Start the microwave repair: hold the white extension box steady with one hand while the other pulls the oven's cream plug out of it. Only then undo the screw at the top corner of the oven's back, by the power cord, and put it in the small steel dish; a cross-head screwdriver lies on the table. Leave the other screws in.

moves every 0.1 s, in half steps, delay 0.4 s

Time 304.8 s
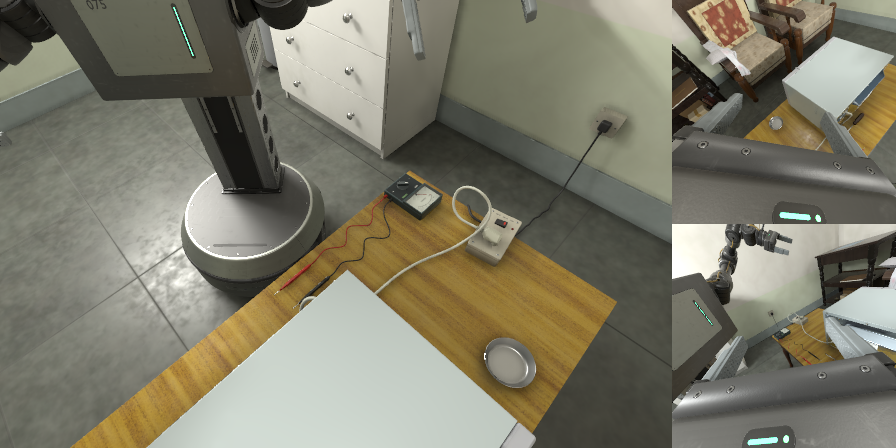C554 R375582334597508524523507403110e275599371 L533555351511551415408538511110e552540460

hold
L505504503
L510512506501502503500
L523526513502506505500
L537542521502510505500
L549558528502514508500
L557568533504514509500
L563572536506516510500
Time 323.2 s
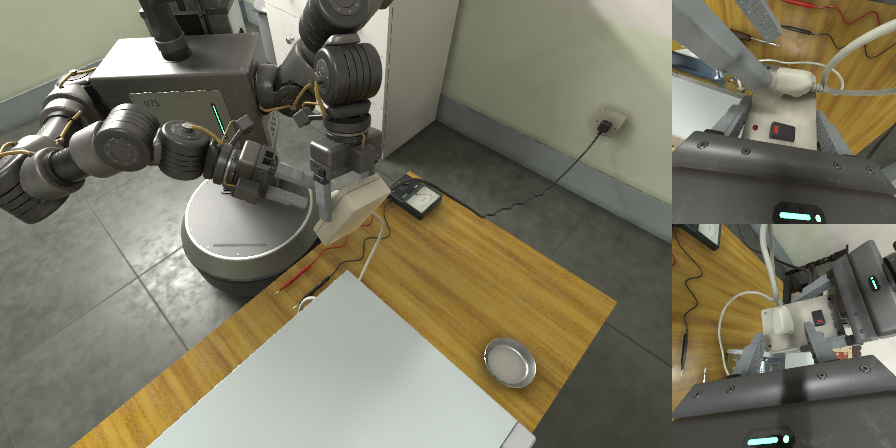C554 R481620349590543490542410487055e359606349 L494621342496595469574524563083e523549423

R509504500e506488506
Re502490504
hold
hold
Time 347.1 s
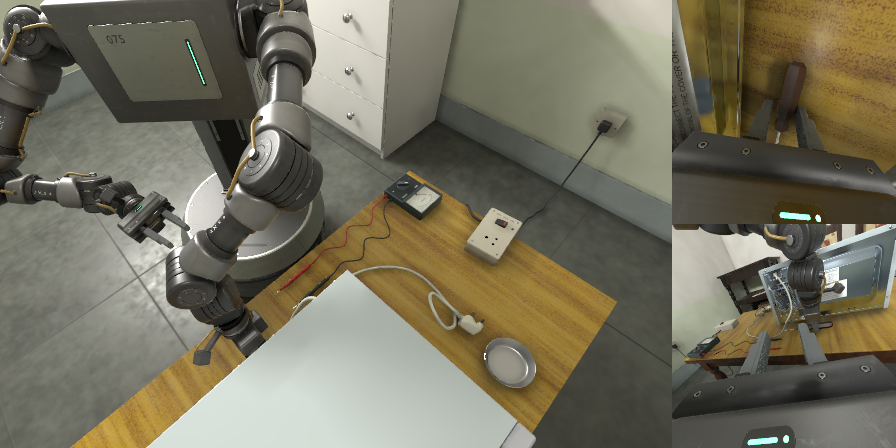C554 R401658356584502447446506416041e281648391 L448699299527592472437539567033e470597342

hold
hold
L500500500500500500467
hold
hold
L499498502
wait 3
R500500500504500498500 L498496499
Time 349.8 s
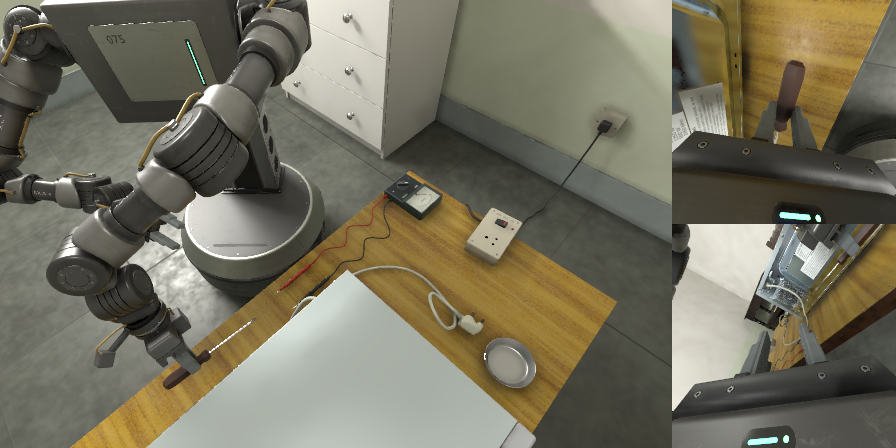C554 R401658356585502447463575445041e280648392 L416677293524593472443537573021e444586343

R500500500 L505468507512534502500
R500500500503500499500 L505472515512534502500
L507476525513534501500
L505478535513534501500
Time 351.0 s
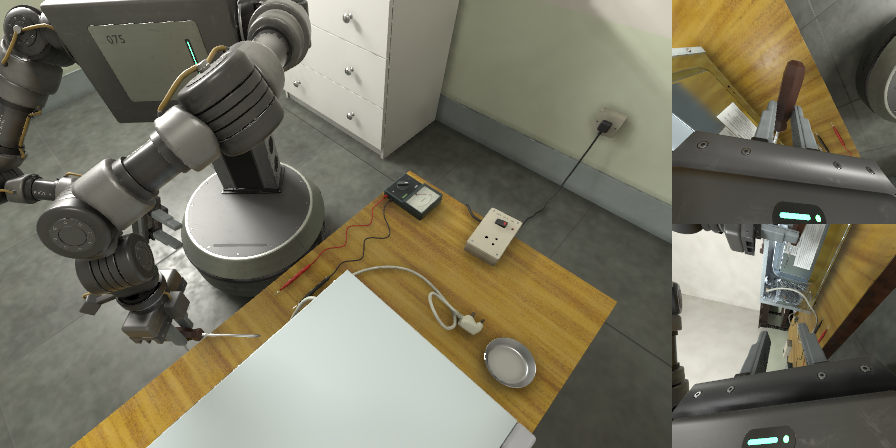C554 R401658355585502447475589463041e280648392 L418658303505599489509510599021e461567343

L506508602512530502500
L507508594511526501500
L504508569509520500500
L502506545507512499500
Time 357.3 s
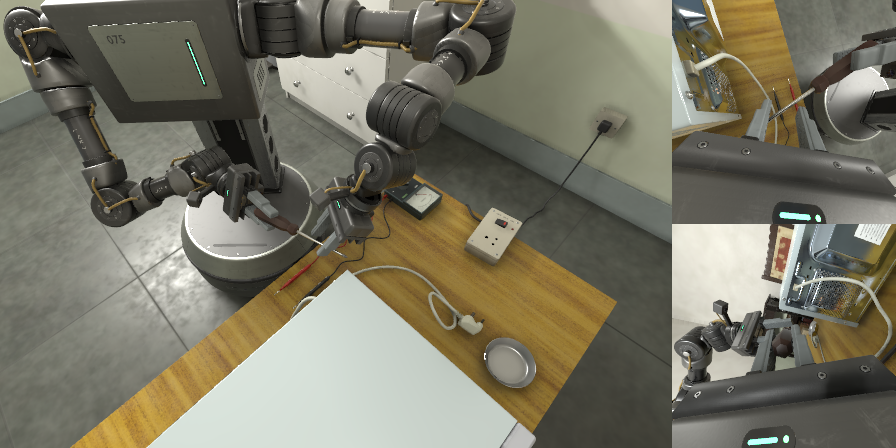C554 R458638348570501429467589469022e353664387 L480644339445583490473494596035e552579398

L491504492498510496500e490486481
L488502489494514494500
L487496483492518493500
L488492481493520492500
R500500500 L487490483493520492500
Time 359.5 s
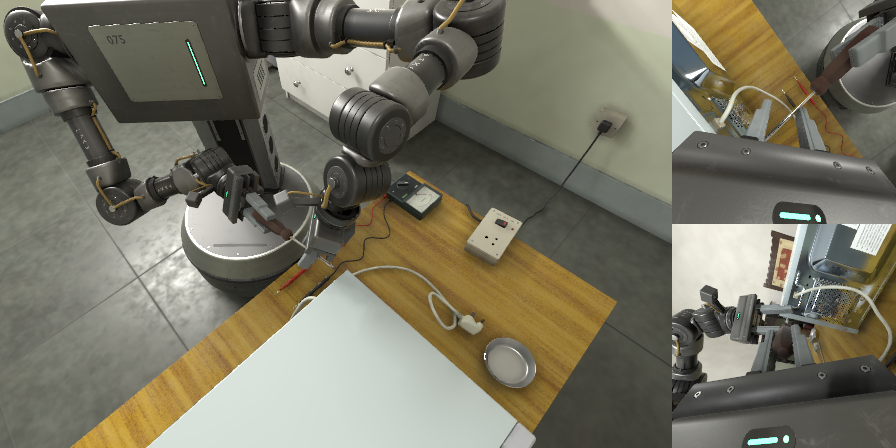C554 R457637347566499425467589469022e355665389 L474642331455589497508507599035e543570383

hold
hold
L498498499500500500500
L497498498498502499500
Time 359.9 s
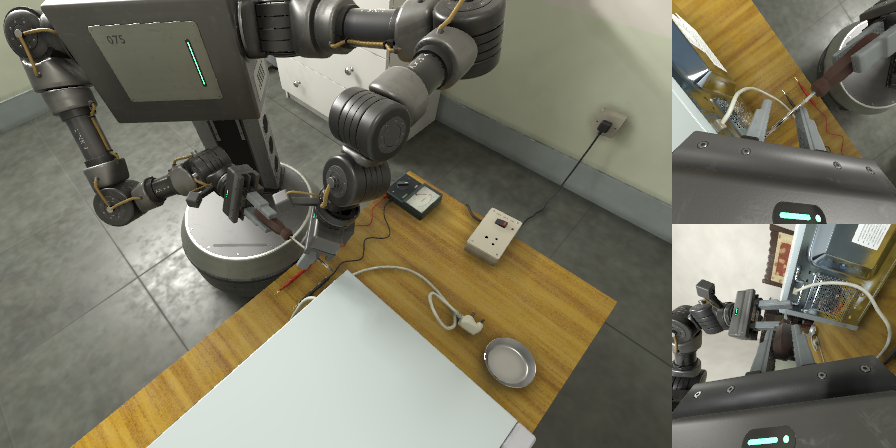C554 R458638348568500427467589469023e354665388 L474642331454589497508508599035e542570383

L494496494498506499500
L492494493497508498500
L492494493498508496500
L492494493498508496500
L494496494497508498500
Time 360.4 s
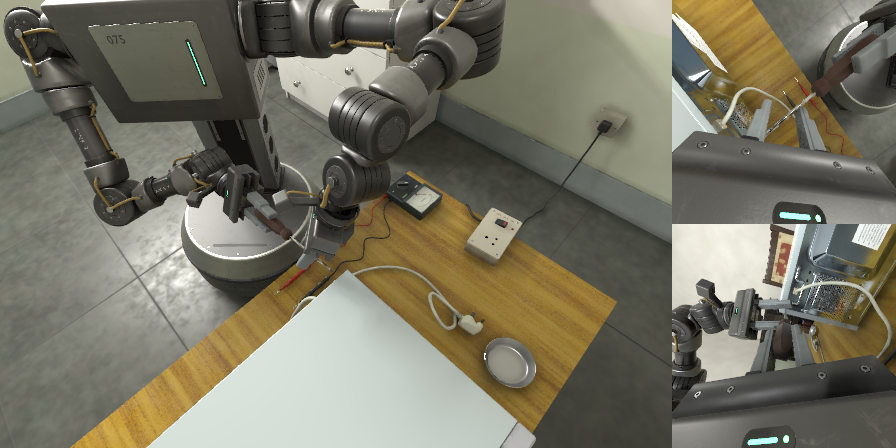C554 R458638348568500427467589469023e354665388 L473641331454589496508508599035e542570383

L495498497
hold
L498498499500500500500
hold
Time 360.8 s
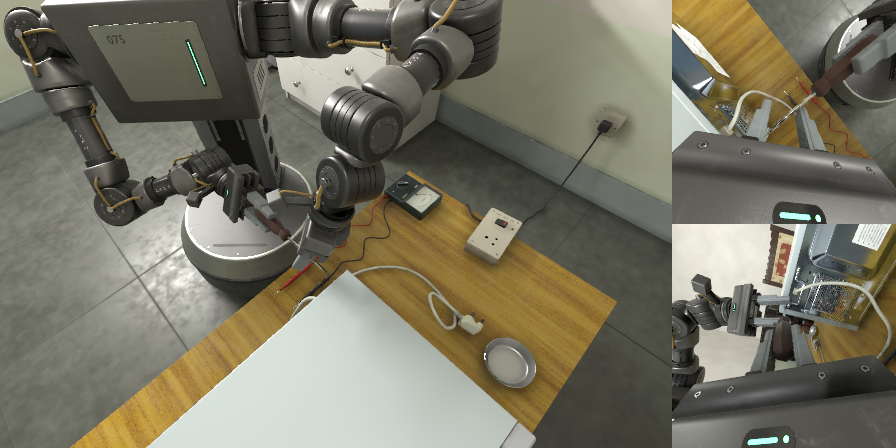C554 R458638348568500427467589469023e354665388 L472640330456590498514509599035e540569381

hold
hold
R500500500500498500490
hold
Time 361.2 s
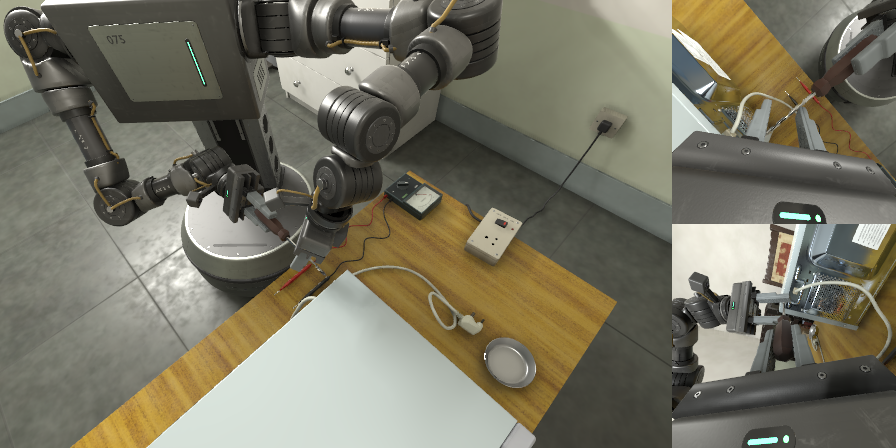C554 R458638348568500427467589469023e354665388 L472640329456590498516511598035e540568380

hold
hold
hold
L502496501
L506490501
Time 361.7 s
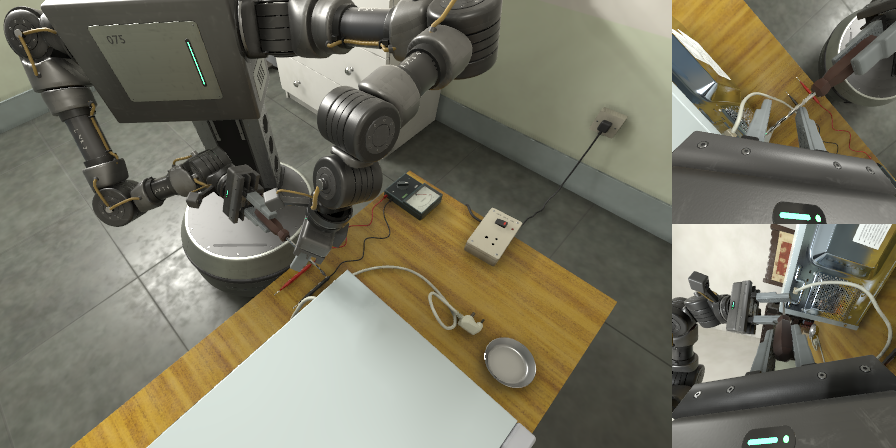C554 R458638348569500427467589469022e354665387 L472640329456590498516511598035e540568380

L512476502
L519464504
L526458508499498502500
L531460511500492504500
L532474516501486510500
L533494519503480515500
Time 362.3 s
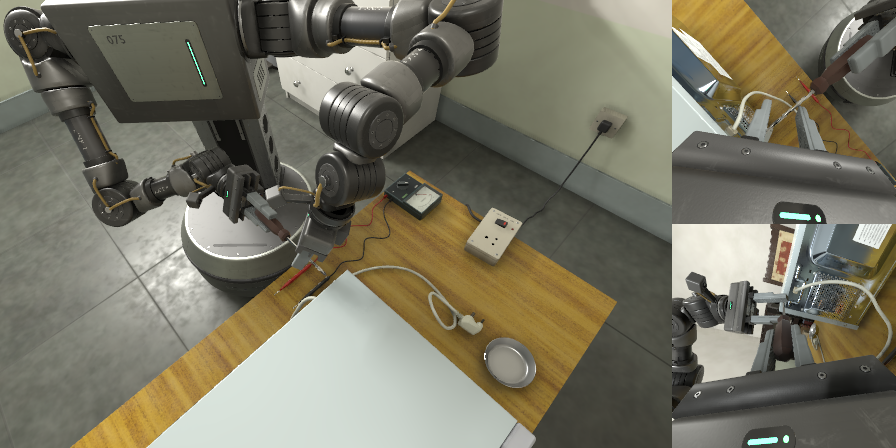C554 R458638348569500428467589469022e353665387 L473638329456590497516511598035e540567381

L530514524504474518500
L526526526503470520500
L525526525502470522500
L522524522501474519500
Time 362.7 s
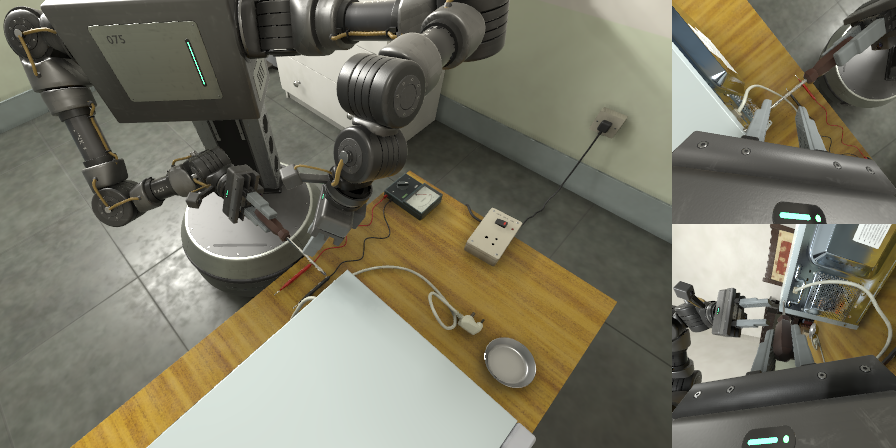C554 R458638348569500428467589469022e353665387 L479630331453588495510511599035e545567388

L516518516500482512500
L509512508501488507500
L504506505
hold
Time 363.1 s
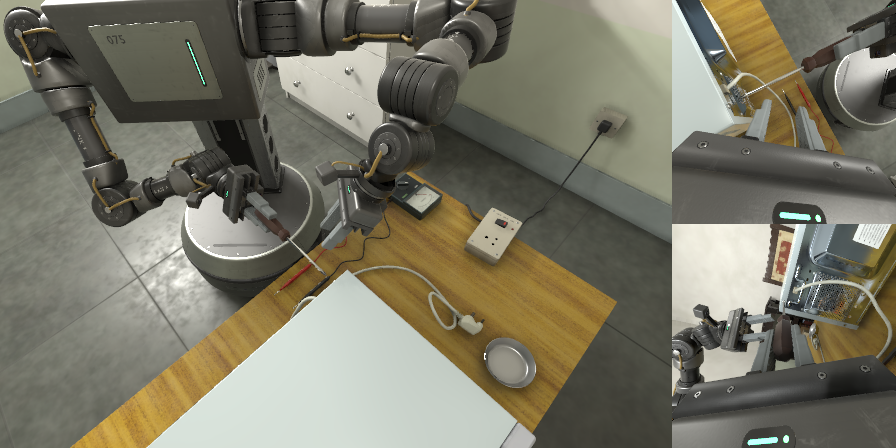C554 R458638348569500428467589469022e353665387 L485634336443581486489509599035e553576402

hold
L498498499
hold
hold
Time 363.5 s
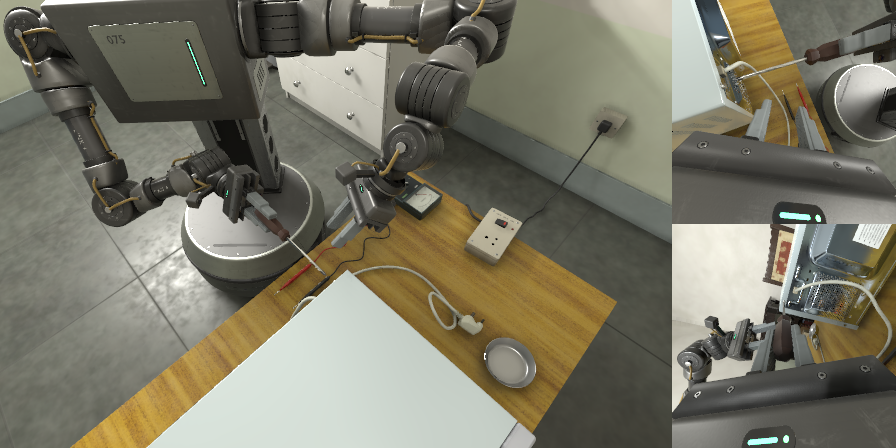C554 R458638348569500428467589469022e353665387 L488637339439577480478508597035e556580410

R500498500
R503498499
R504500498
R504500498
R504498498500498500500
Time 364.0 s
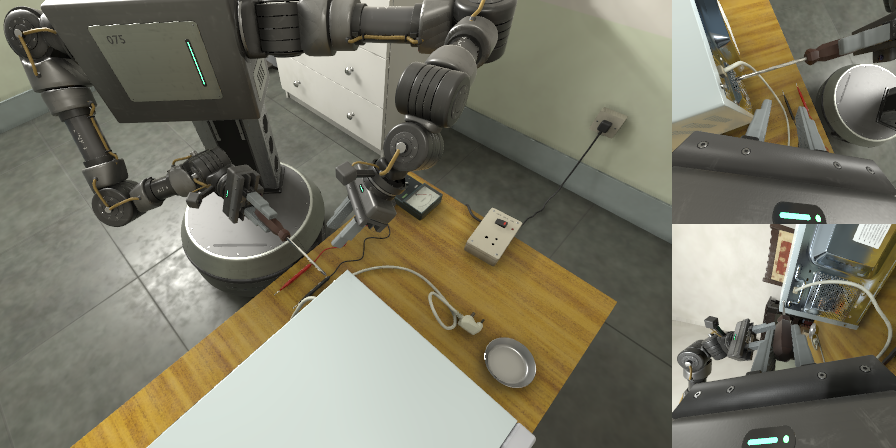C554 R458638348569500428467589469022e353665387 L488637339439577480478508597035e556580410

R504498498506498494500
R501500498532500468500
R500500500561500438500
R499500502573500424500
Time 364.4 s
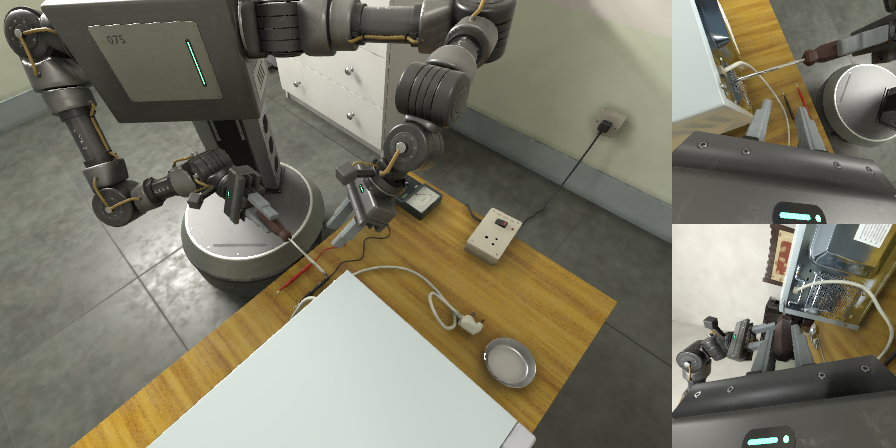C554 R459638347569500428467589469022e354664387 L488637339439577480479508597035e556580409

R499500502577500422500e503522543
R498500499579500418500e502512524
R498498499578500420500e499502506
R500500500578498420500e499502502
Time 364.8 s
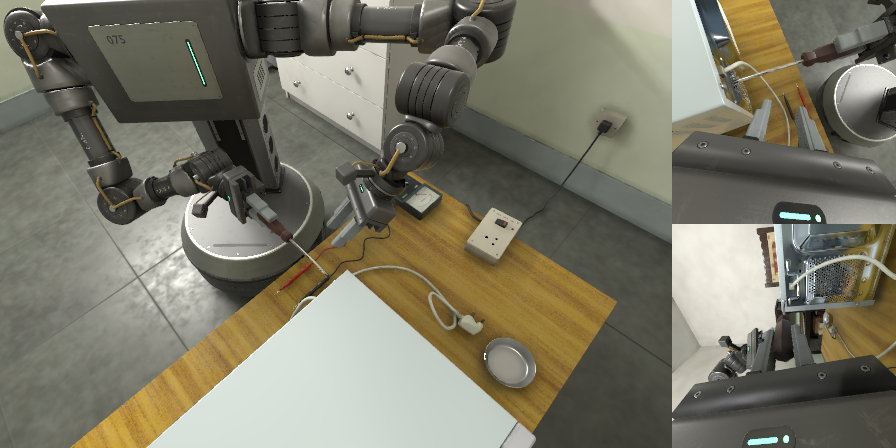C554 R459638347570500428496600496022e354667391 L488637339439577481479508597035e556580409

R500498500578500420500e500500500
R500500500578500420500e501500498
R500498500578500420500e500498496
R498500499578500420500e500498496
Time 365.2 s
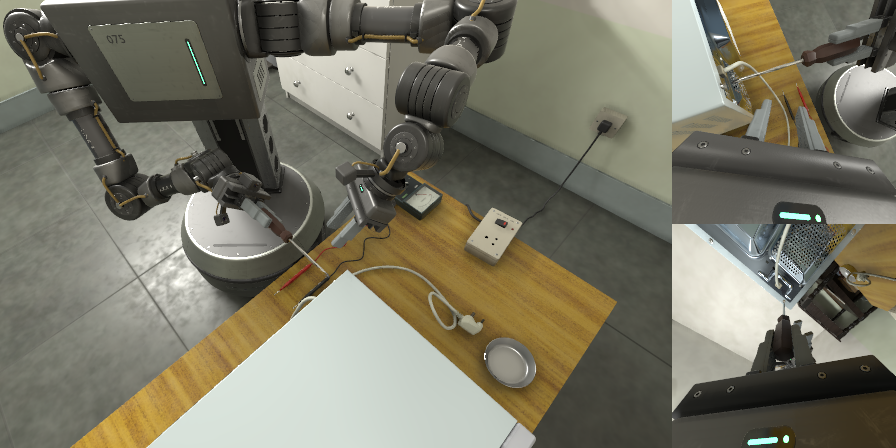C554 R459638347569499428550572548022e355670396 L488637339439577481479508597035e556580409

R498498499578500420500e499496493
R500500500578500420500e501496494
R500500500578498420500e501496494
R499500502578500420500e500500500
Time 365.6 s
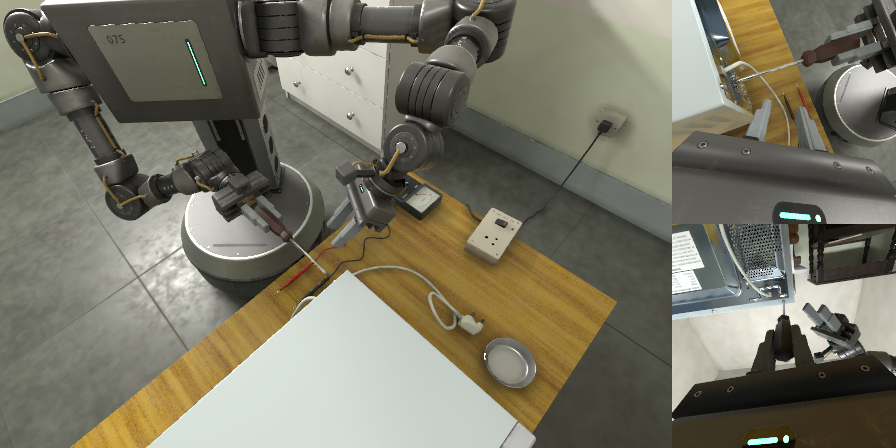C554 R459638347569499427573499569022e355670396 L488637339439577481479508597035e556580409

R499500502578500420500e502500501
R500500500579500418500e501498498
R500500500578500420500e500498496
R500498500578500420500e500500500
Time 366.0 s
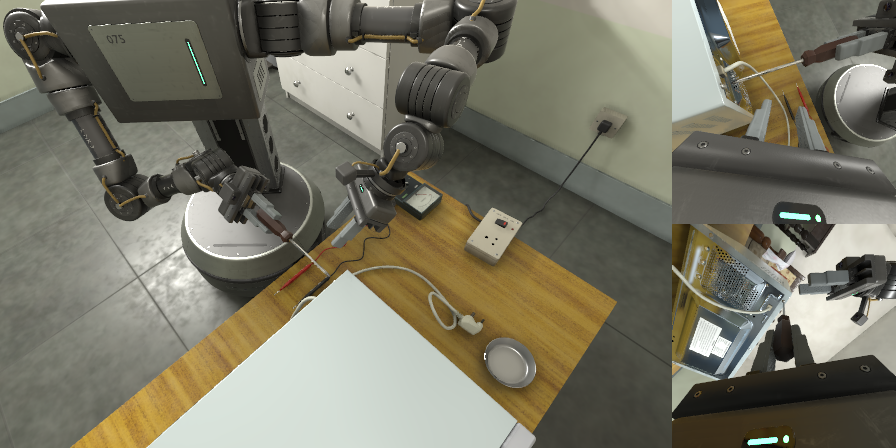C554 R459638347568499427549427547022e356669395 L488637339439577480479508597035e556580409

R500498500578500420500e501500498
R500500500579500418500e500500500
R500500500573500424500e498500499
R500500500547500451500
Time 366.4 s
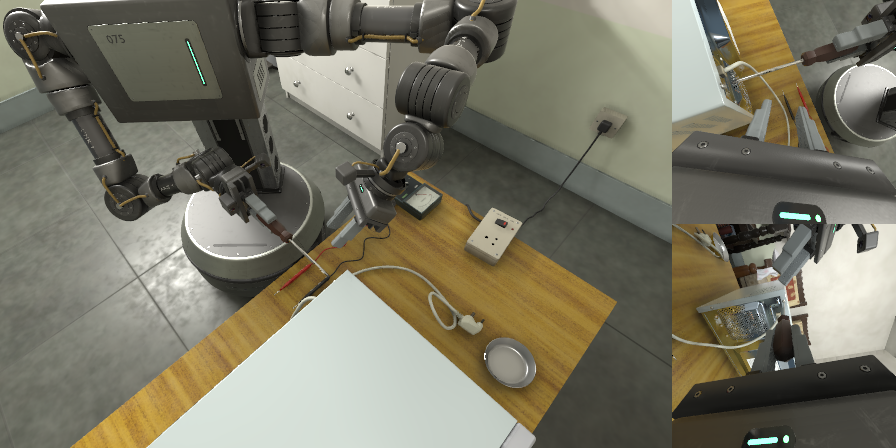C554 R459638347568500427495400495022e356669395 L488637339439577481479508597035e556580409

Re498498496
R499500502504500498500
hold
hold
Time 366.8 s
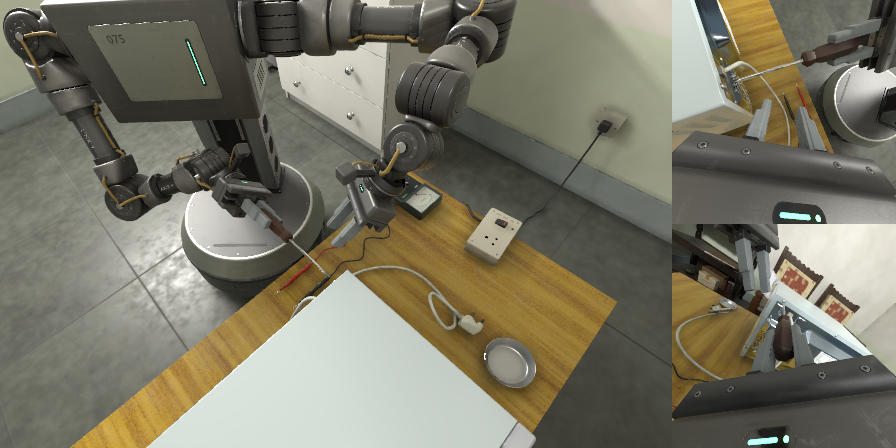C554 R459638347568501427446433449022e356669395 L488637339439577480479508597035e556580409

R501498498
R503498495
R504500493
R506500494
R505500496
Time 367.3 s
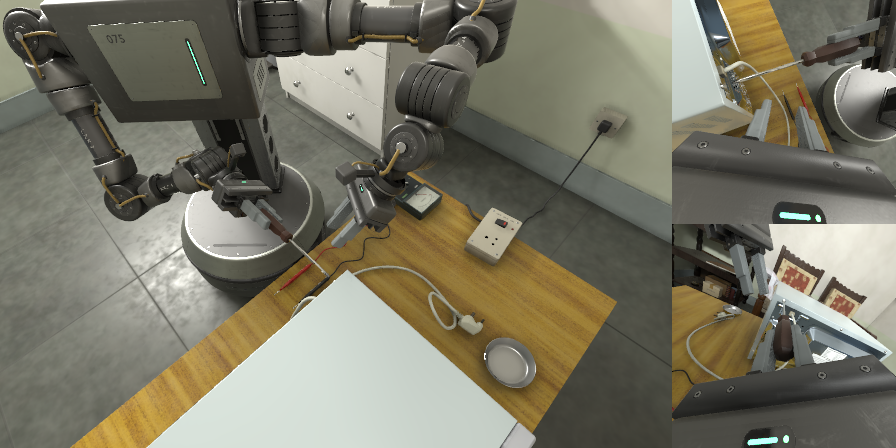C554 R459638347568501427444437447022e356668395 L488637339439577481479508597035e556580409

R504500498
R501500498500498500500
hold
hold
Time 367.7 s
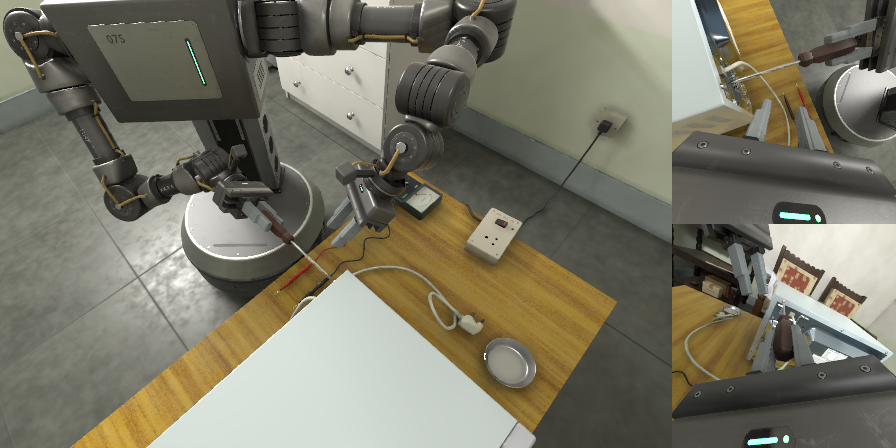C554 R460638346568501427444437447022e356668394 L488637339439577481479508597035e556580409

hold
hold
R498500499
hold
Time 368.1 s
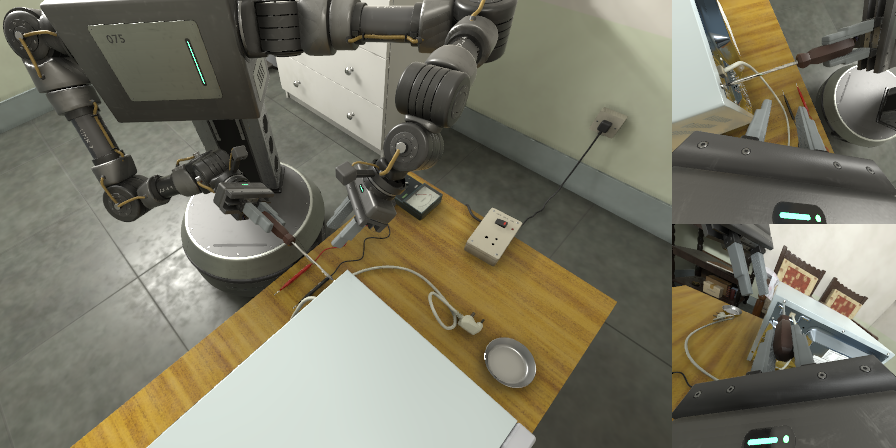C554 R460638345569501427444437446022e356668393 L488637339439577480479508597035e556580409

hold
hold
hold
R500498500
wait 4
R498500499
hold
hold
hold
R500498500
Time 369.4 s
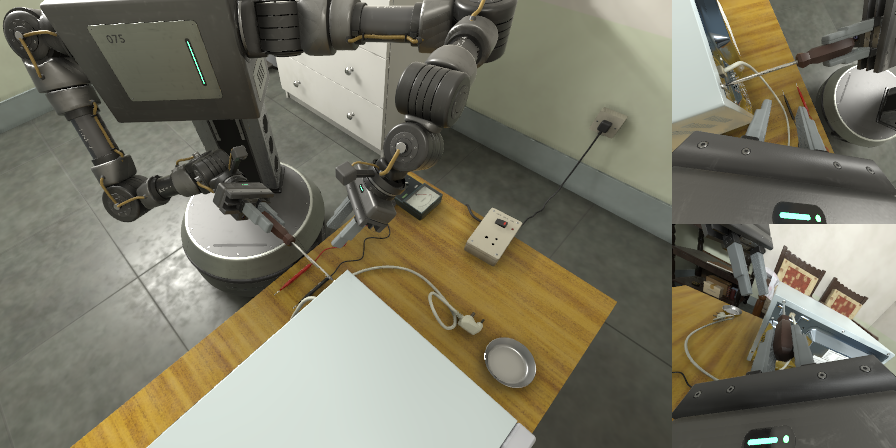C554 R460638345569501427444437446022e356668393 L488637339439577481479508597035e556580409

R501498498
R502498497
R505500496
hold
R504500498
R505500496
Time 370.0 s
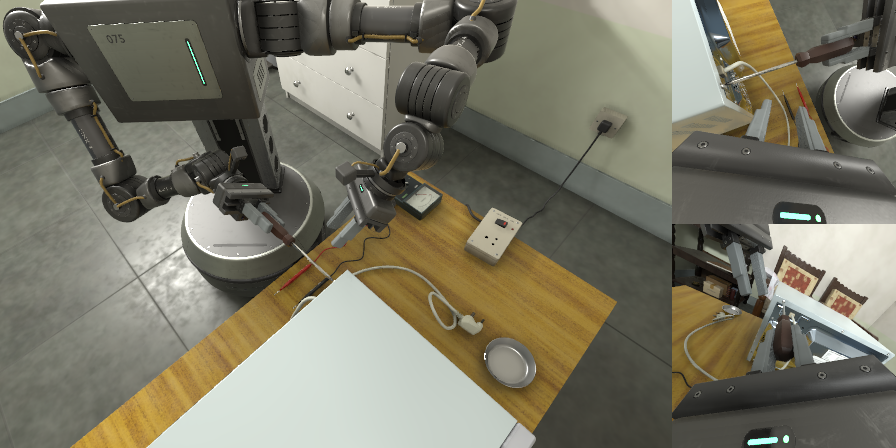C554 R460638345569501427444437446022e356667393 L488637339439577481479508597035e556580409

hold
R503500495492500509500
R503500495477500524500
R503500495467500534500
R505500496461500540500
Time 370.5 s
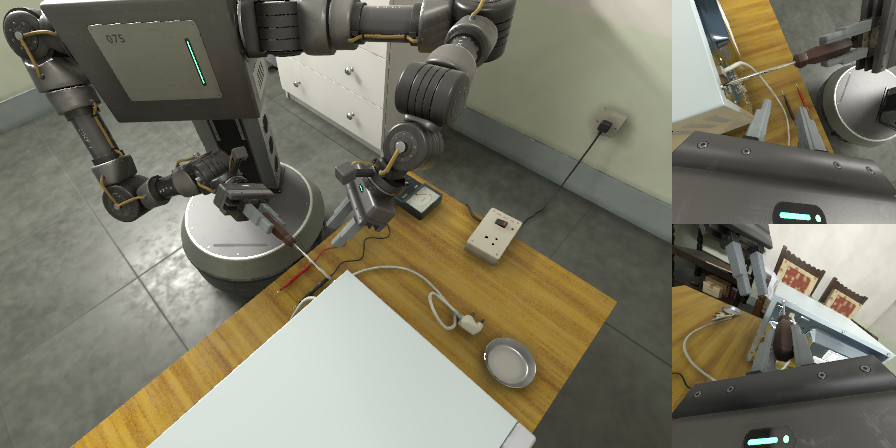C554 R461638344569501427444437446022e356667393 L488637339439577480479508597035e556580409

R505500496458500541500
R503500495458500541500
R503500495460500542500
R503500495460500542500
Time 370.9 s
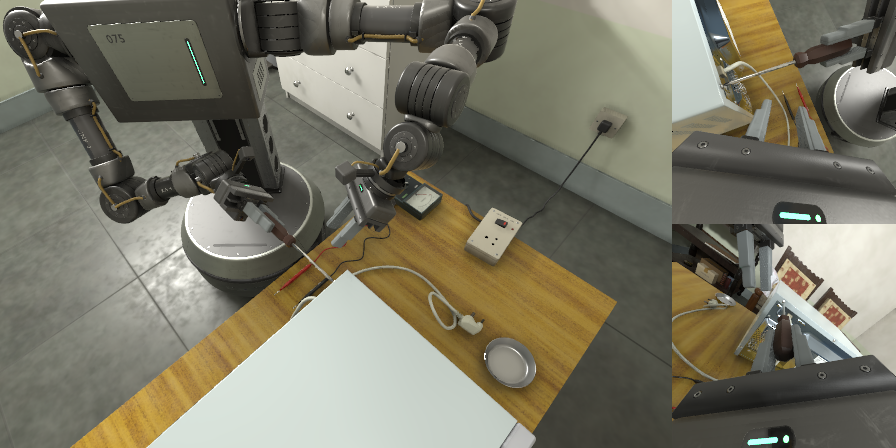C554 R461638344568501427457420458022e356666391 L488637339439577480479508597035e556580409

R503500495458500541500
R503500495458500541500
R505500496459500544500
R505500496459500544500
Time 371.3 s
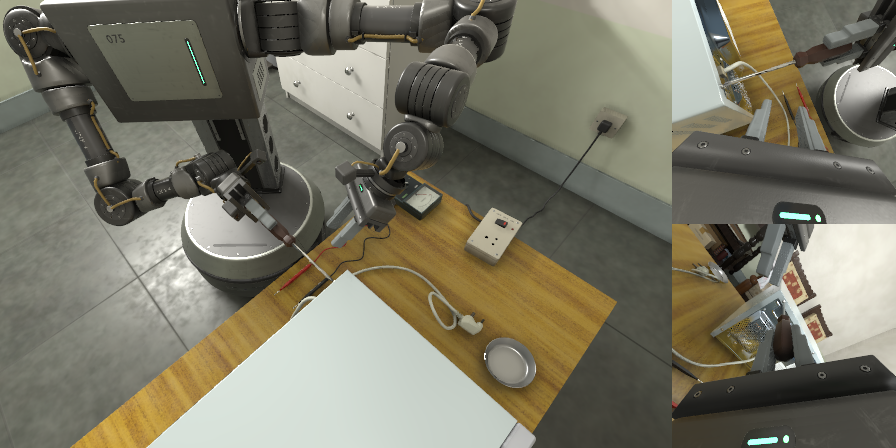C554 R461638344568501427482403483022e356664387 L488637339439577480479508597035e556580409

R503500495460500542500
R504500493460500542500
R503502495460500542500
R503502495460500542500
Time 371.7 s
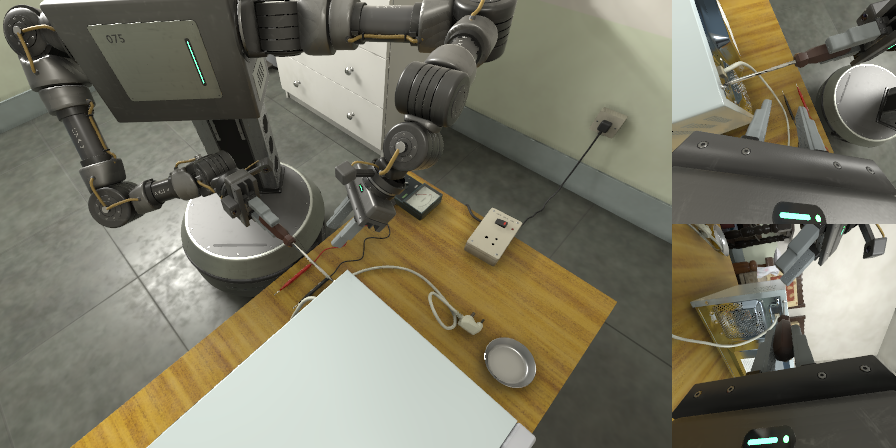C554 R461638344568500427511401510022e355661383 L488637339439577480479508597035e556580409

R503502495467500534500
R503500495482500520500
hold
hold
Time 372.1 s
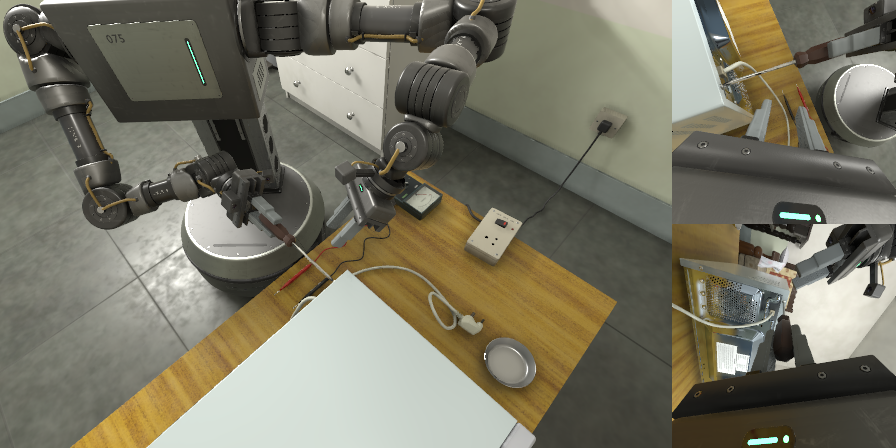C554 R461638344568499427538415536022e355658379 L488637339439577480479508597035e556580409

R503502495494502506500
R503502495483502518500
R504500493467500534500
R504500493449500554500
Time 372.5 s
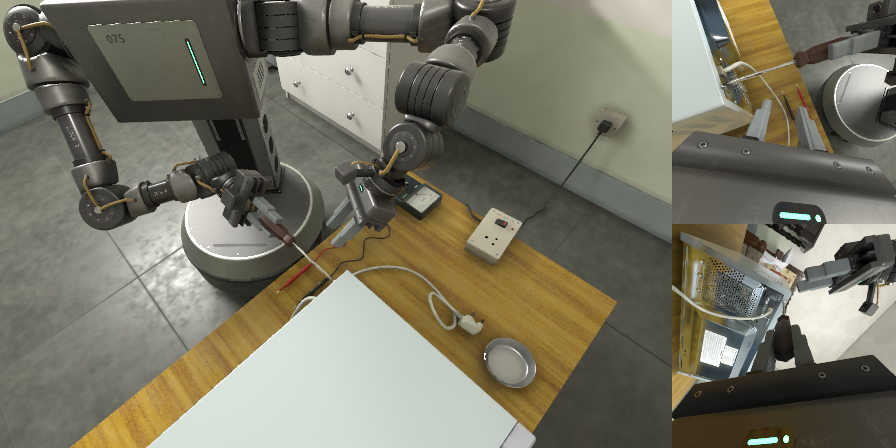C554 R461638344568499427547423544022e355656378 L488637339439577480479508597035e556580409

R504500493435502566500
R506500494428502574500
R504500493427502576500
R504500493427502576500
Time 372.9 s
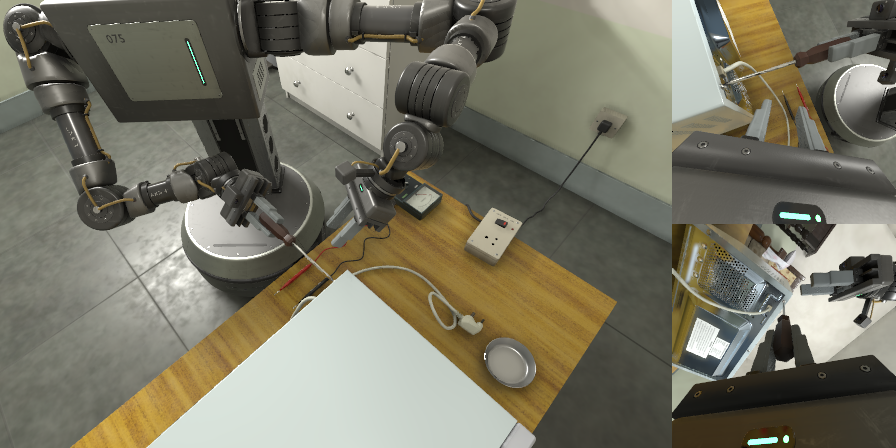C554 R461638344569499427558440555022e355655376 L488637339439577480479508597035e556580409

R504500493428502574500
R505500491427502576500
R503500490428502574500
R503502490428502574500
